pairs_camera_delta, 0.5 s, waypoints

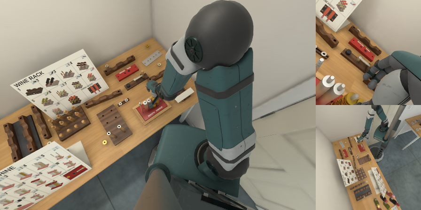R -27 -63 799, 0 36 93, -52 -80 31, 43, tips 15 15 125, 23 80 127, 6 67 122. Base. Head 18 69. Camera 924, 0 -36 -93

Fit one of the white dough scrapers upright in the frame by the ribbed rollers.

position x=+0 y=+0 z=+0 rotation rx=-0.1 ry=-0.1 rz=+0.0 grip=+28 thumb thumb_x=+0 thumb_y=-27 thumb_z=-2 index index_x=-7 index_y=+26 index_z=-3 middle middle_x=+0 middle_y=-24 middle_z=-46 | head pan=-0.1 tilt=-0.1
